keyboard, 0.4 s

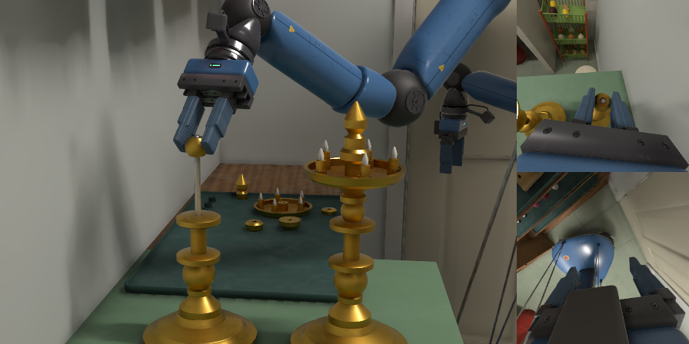R 495 388 1793, 0 100 0, 49 0 87, 94. L -82 168 927, -28 71 -65, -92 0 40, 30. Base. Camera 1230, 0 22 98, 100 0 0

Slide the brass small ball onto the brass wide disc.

L> d1 f57 x10
